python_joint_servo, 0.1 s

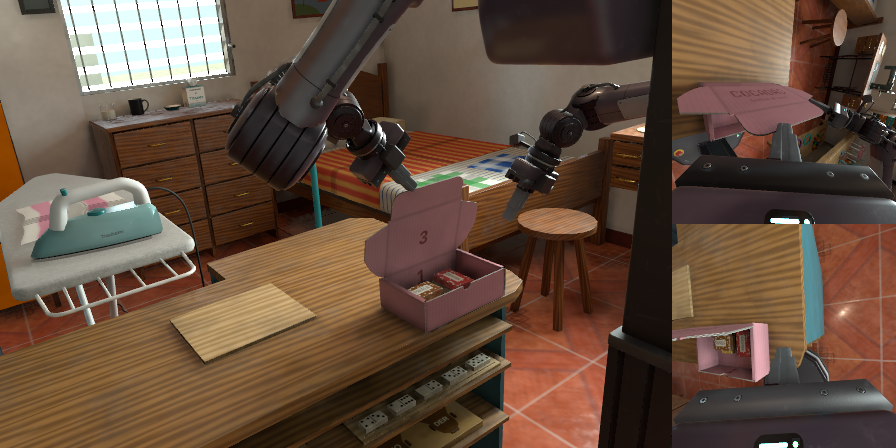R joints -21 29 4 101 -59 -33 66, 363 -233 132, 28 38 -88, 5 -92 -38, 0. L joints 17 39 -36 107 -69 -14 119, 380 33 260, 1 -68 -74, 0 -74 68, 0. Torso joints 928. Base. Camera -380 659 553, 80 -48 -35, -54 -84 -9
right.servo_j([-0.373, 0.498, 0.071, 1.771, -1.023, -0.577, 1.157])
right.gripper.move(0.000)
left.servo_j([0.292, 0.674, -0.628, 1.870, -1.203, -0.245, 2.079])
left.gripper.move(0.000)
torso.move(0.928)
base.move(0.000, 0.000, 0.000)

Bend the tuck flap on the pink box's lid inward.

right.servo_j([-0.299, 0.506, 0.081, 1.707, -1.131, -0.502, 1.207])
left.servo_j([0.240, 0.683, -0.644, 1.872, -1.160, -0.266, 2.039])
